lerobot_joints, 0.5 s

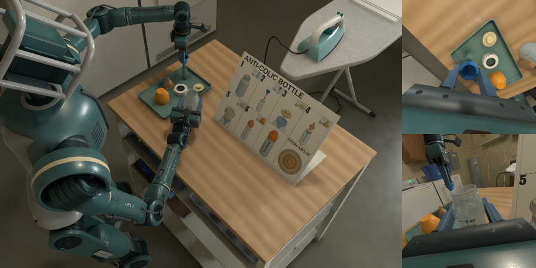R joints 27 1 -60 75 -3 1 -153, 490 201 94, 55 83 0, 83 -55 0, 60. L joints 71 55 -69 74 78 -93 -12, 523 408 135, -1 1 -100, -47 -88 0, 43. Torso joints 435. Base. Camera 189 -755 1185, 20 57 -80, 94 -34 0
{"right_j1.pos": 27.3, "right_j2.pos": 0.8, "right_j3.pos": -59.6, "right_j4.pos": 74.8, "right_j5.pos": -3.3, "right_j6.pos": 1.2, "right_j7.pos": -152.9, "right_grip.pos": 55, "left_j1.pos": 71.0, "left_j2.pos": 55.4, "left_j3.pos": -68.6, "left_j4.pos": 74.3, "left_j5.pos": 78.1, "left_j6.pos": -93.3, "left_j7.pos": -11.6, "left_grip.pos": 39, "t1.pos": 434.8, "forward.pos": 0.0, "left.pos": 0.0, "turn_left.pos": 0.0}

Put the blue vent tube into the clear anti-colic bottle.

{"right_j1.pos": 27.3, "right_j2.pos": 0.8, "right_j3.pos": -59.6, "right_j4.pos": 74.9, "right_j5.pos": -3.3, "right_j6.pos": 1.2, "right_j7.pos": -152.9, "right_grip.pos": 46, "left_j1.pos": 74.4, "left_j2.pos": 55.7, "left_j3.pos": -67.1, "left_j4.pos": 75.1, "left_j5.pos": 78.8, "left_j6.pos": -97.9, "left_j7.pos": -11.2, "left_grip.pos": 34, "t1.pos": 434.9, "forward.pos": -0.1, "left.pos": -0.1, "turn_left.pos": 0.0}
